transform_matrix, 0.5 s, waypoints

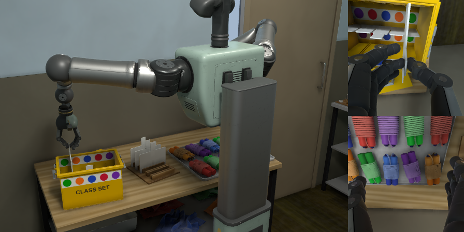R 460 -331 276, 0 0 -100, 0 100 0, 126, tips 0 -75 145, 23 74 147, 0 74 147, -23 74 147. L 526 449 276, 2 1 -100, 26 96 2, 0, tips 0 7 145, 23 -18 146, 0 -7 143, -23 -18 146. Base. Camera -979 905 963, 78 -53 -35, -56 -83 -1
right matrix: -1.000 0.000 -0.002 0.460 0.000 1.000 0.000 -0.331 0.002 0.000 -1.000 0.276; gripper: 0.126; thumb: 0.000 -0.075 0.145; index: 0.023 0.074 0.147; middle: 0.000 0.074 0.147; ring: -0.023 0.074 0.147
left matrix: -0.964 0.264 0.022 0.526 0.264 0.964 0.014 0.449 -0.018 0.019 -1.000 0.276; gripper: 0.000; thumb: 0.000 0.007 0.145; index: 0.023 -0.018 0.146; middle: 0.000 -0.007 0.143; ring: -0.023 -0.018 0.146
base: 0.000 0.000 0.000

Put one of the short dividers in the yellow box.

right matrix: -1.000 0.000 -0.002 0.461 0.000 1.000 0.000 -0.331 0.002 0.000 -1.000 0.276
left matrix: -0.963 0.268 0.020 0.525 0.268 0.963 0.014 0.451 -0.016 0.019 -1.000 0.238; thumb: 0.000 -0.006 0.138; middle: 0.000 0.009 0.135
